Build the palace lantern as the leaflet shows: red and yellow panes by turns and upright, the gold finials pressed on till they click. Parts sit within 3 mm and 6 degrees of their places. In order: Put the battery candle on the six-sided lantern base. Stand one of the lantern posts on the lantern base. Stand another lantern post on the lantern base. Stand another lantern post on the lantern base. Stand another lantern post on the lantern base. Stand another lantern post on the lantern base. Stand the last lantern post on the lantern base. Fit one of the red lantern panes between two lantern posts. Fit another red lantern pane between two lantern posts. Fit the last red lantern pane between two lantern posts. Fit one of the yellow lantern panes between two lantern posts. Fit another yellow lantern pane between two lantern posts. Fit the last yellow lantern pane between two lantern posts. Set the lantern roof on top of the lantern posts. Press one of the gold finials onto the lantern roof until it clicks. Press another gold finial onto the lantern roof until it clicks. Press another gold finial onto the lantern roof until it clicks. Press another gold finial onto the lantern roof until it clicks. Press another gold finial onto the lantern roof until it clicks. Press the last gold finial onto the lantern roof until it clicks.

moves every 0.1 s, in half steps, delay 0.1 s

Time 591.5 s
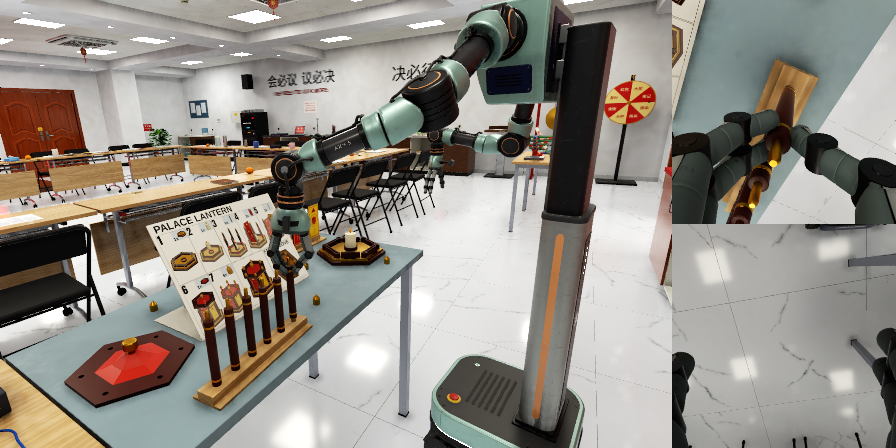C516 R611582664500600500436500423126t500425646i512574647m488574647e672530614 L473584450493600501599507485006t500511644i512488645m488489645e550494444

L503476553500502496500
L502480584501504496500
L504490605501504496500
L507494614
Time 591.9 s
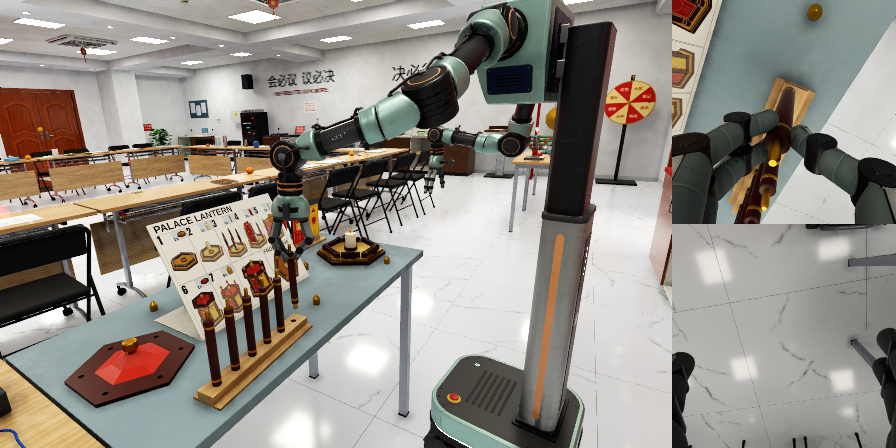C516 R611582664500600500436500423126t500425646i512574647m488574647e672530614 L473579460495600501598505483006t500511644i512488645m488489645e549494444

L510498618
L513498617502502501500
L513498617
L514496613
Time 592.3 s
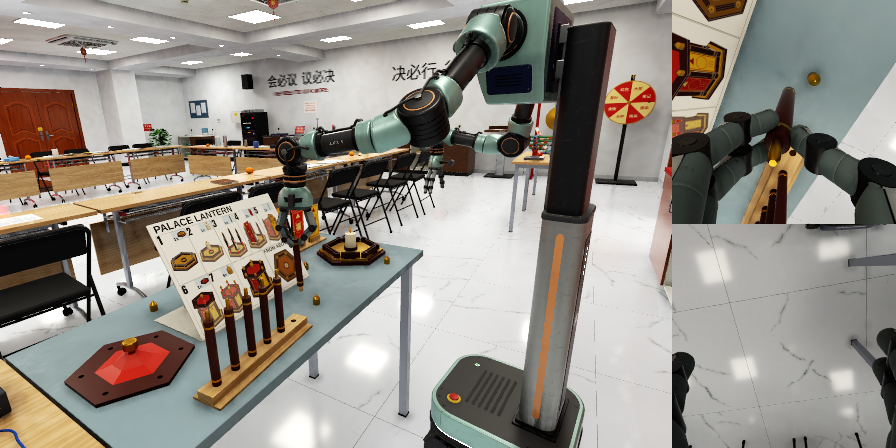C516 R611582664500600500436500423126t500425646i512574647m488574647e672530614 L474579484496600502598504481006t500511644i512488645m488489645e549504455

L514494617
L516494618
L517492616
L520492615
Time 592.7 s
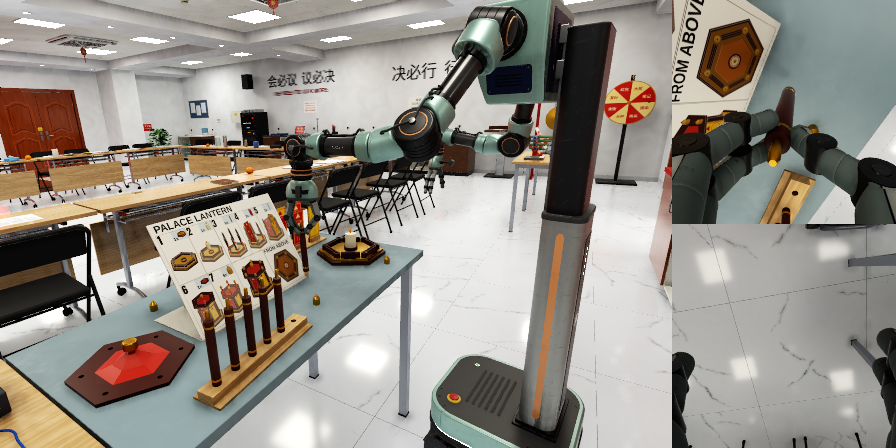C516 R611582664500600500436500423126t500425646i512574647m488574647e672530613 L475578505496600502598504481006t500511644i512488645m488489645e549514470

L520490613499498502500
L522490614
L522488614
L523486612502498501500
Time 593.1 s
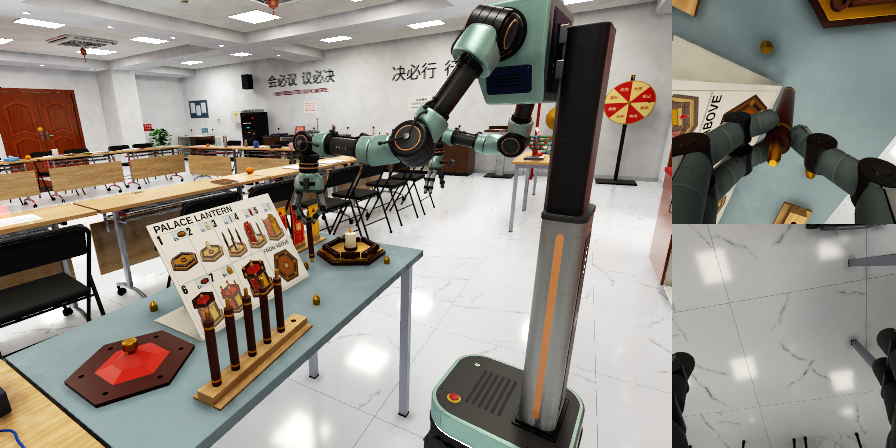C516 R611582664500600500436500423126t500425646i512574647m488574647e672530613 L479577531496600502598505482006t500511644i512488645m488489645e550520489

L525484613
L527484612499498502500
L529484612
L528488605499498502500
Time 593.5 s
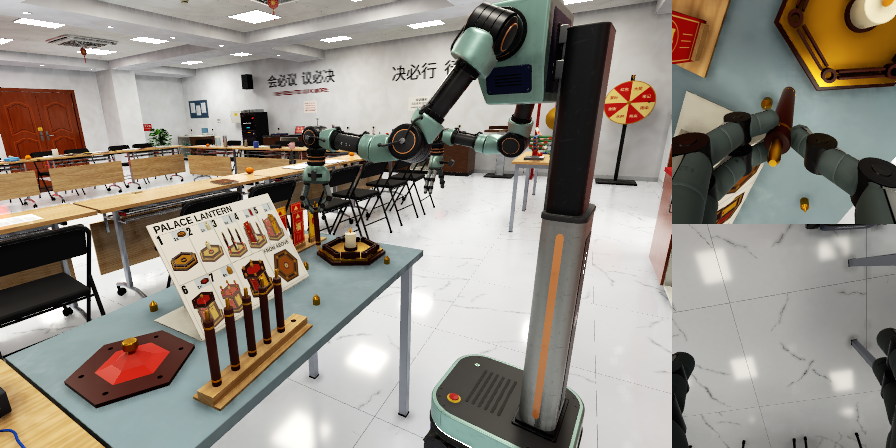C516 R611582664500600500436500423126t500425646i512574647m488574647e672530613 L483574555495600502598505483006t500511644i512488645m488489645e552520509

L525492589
L521500566499500502500
L513510537499500502500
L507516516
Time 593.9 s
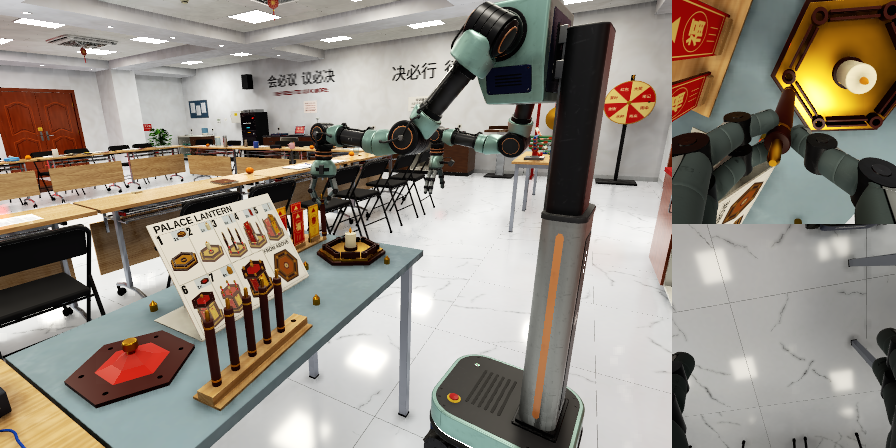C516 R611582665500600500436500423126t500425646i512574647m488574647e672530613 L488573574494600501599506484006t500511644i512488645m488489645e555517524

L502510501
L501502498
hold
hold
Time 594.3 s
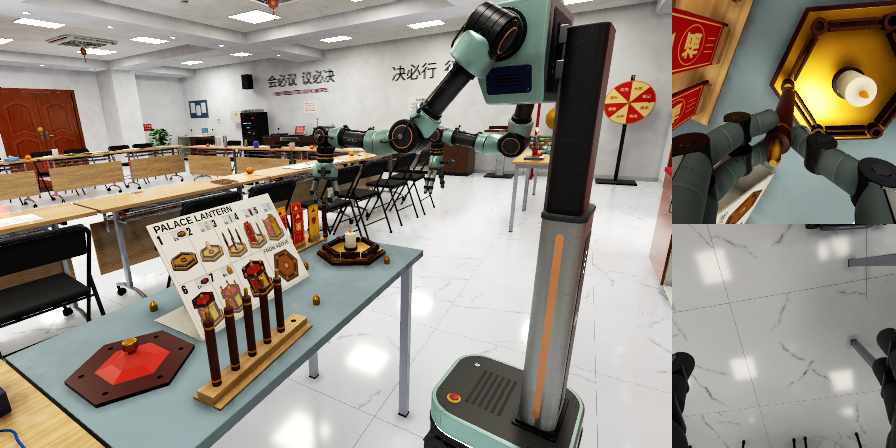C516 R611582664500600500436500423126t500425646i512574647m488574647e672530613 L489575576494600501599506484006t500511644i512488645m488489645e555516526

hold
hold
L501498496
hold
hold
L501498498
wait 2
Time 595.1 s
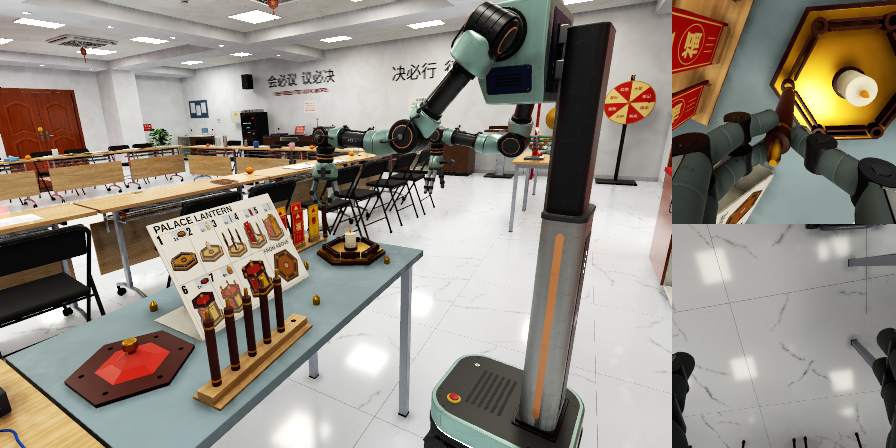C516 R611582665500600500436500423126t500425646i512574647m488574647e672530613 L489576576494600501598506484006t500511644i512488645m488489645e555516526

L501502496501500503500
L501506496502500505500
L503510497
L503510497
L503512497
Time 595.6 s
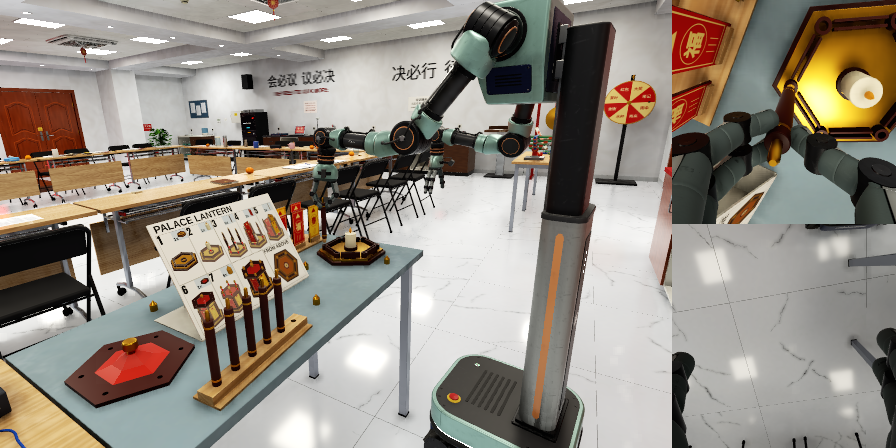C516 R611582665500600500436500423126t500425646i512574647m488574647e672530613 L489577576492600502598509484006t500511644i512488645m488489645e556518525

L501510498
L501510498
L503512499
L503518499
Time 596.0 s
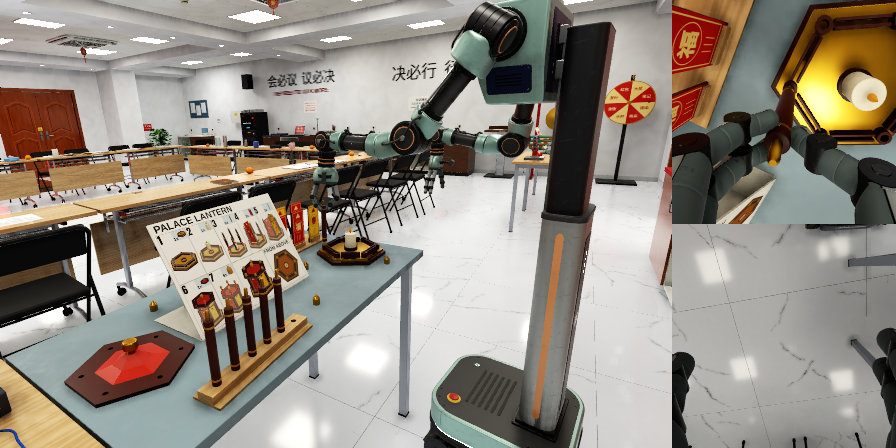C516 R611582665500600500436500423126t500425646i512574647m488574647e672530613 L489580576492600502598509484006t500511644i512488645m488489645e556518525

L503520499
L501512498
L501502498
hold
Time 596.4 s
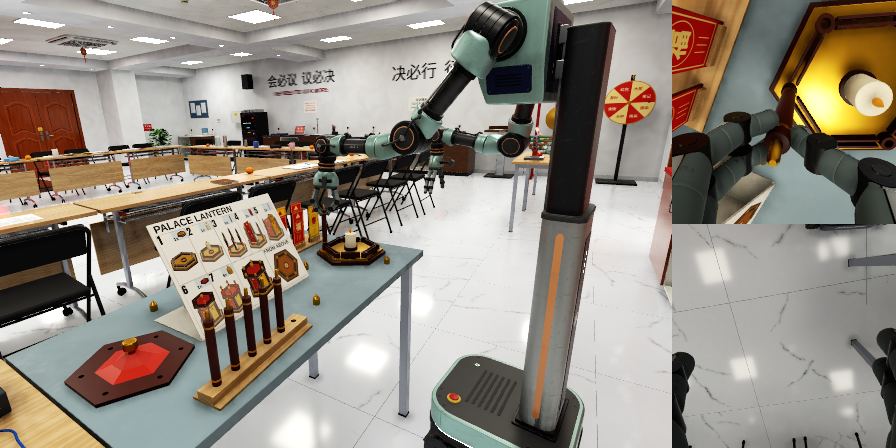C516 R611582665500600500436500423126t500425646i512574647m488574647e672530613 L489583576491600502598509484006t500511644i512488645m488489645e556517525

hold
Lt500489495i500510496m500510496
L501498498t500501500i500501500m500501500
Lt500501500i500499500m500499500
Lt500502500i500497500m500497500
Lt500503500i500496500m500496500
L501494496t500508500i500492500m500492500
L503474497t500509500i500491500m500491500
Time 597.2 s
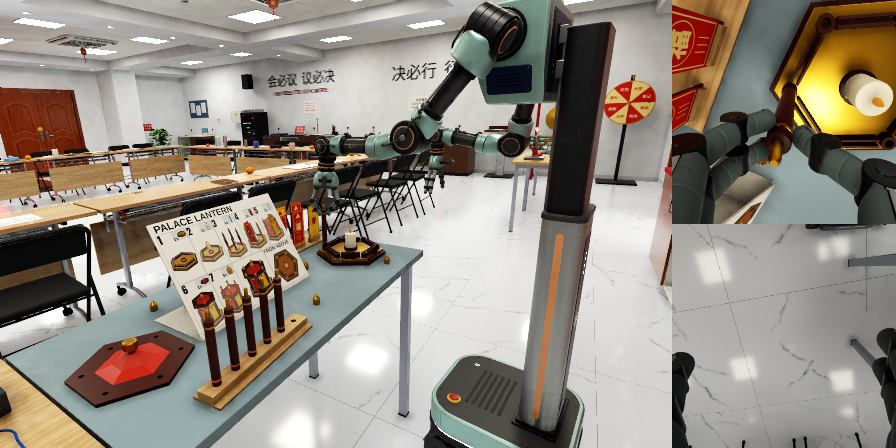C516 R611582665500600500436500423126t500425646i512574647m488574647e672530613 L489583576492600502598509484012t500515644i512485646m488486646e556517525

L503450499t500507501i500494501
L502438501m500496501
L500440496
L492456477
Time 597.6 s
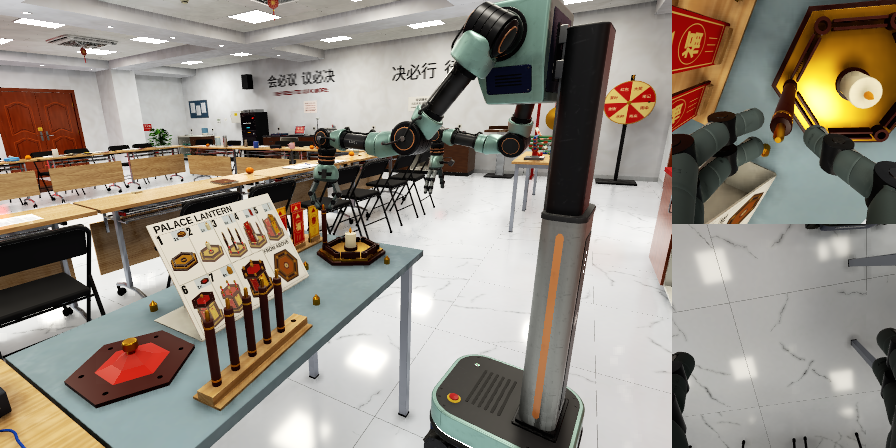C516 R611582664500600500436500423126t500425646i512574647m488574647e672530613 L489575576491600502598509484029t500523645i512477647m488477646e557518525

L483468455
L471474424501500498500
L465474403503500499500
L461476390503500499500
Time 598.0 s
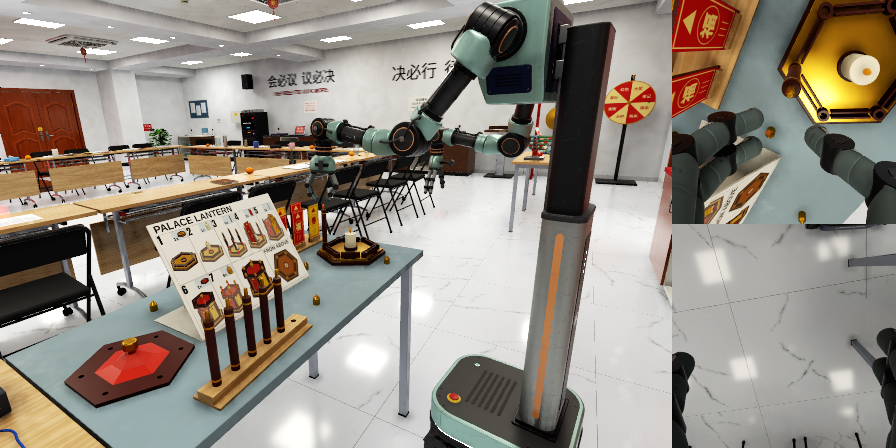C516 R611582665500600500436500423126t500425646i512574647m488574647e672530613 L486568568492600502598509484030t500524645i512477647m488477647e554519519

L464478389
L466478390
L469478391
L469476393
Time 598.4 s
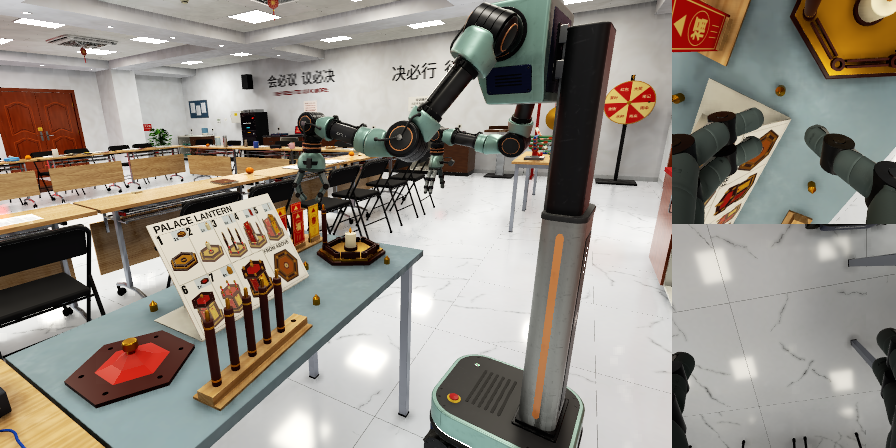C516 R611582664500600500436500423126t500425646i512574647m488574647e672530613 L478564546492600503598508484030t500524645i512477647m488477647e548519500

L470476394
L471476392
L474474389
L476472392499500502500
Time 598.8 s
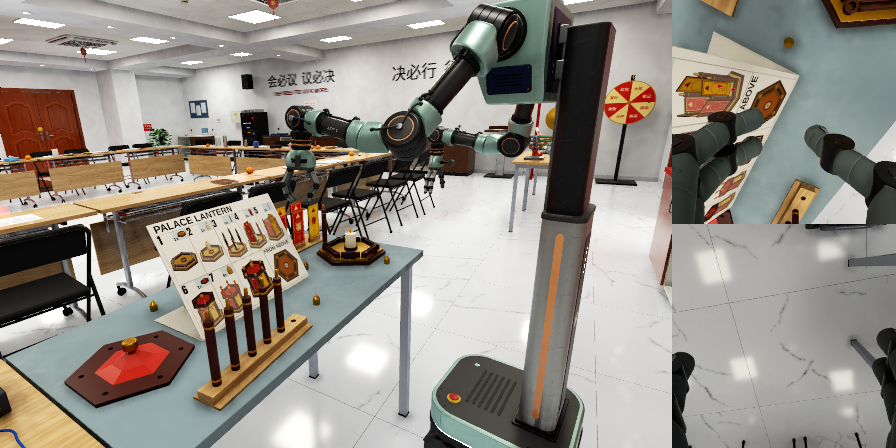C516 R611582664500600500436500423126t500425646i512574647m488574647e672530614 L472559524492600503598508484030t500524645i512477647m488477647e544513481

L479474400497500501500
L482478420
L488482442
L496490471
